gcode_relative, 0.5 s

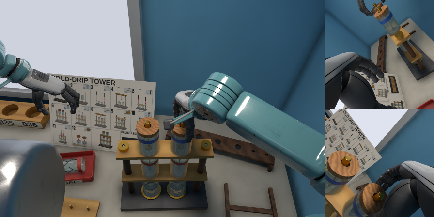R 431 -227 389, -1 2 -100, 95 32 0, 64, tips 15 7 125, 24 87 126, 6 86 126. L 473 131 352, 0 0 -100, -31 95 0, 60, tips 15 -9 124, 24 -84 125, 7 -85 125. Base. Camera 15 -220 894, 68 8 -73, 12 -99 1

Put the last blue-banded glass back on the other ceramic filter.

T1 G91 G1 X-18.7 Y-23.3 Z51.9 A0.0 B0.0 C0.0 S77.4
T1 M100 (thumb) 1.0 -2.2 0.0
T1 M100 (index) 0.0 3.6 0.1
T1 M100 (middle) 0.0 4.2 0.0
T2 G91 G1 X0.0 Y0.0 Z0.0 A0.0 B0.0 C0.0 S60.3
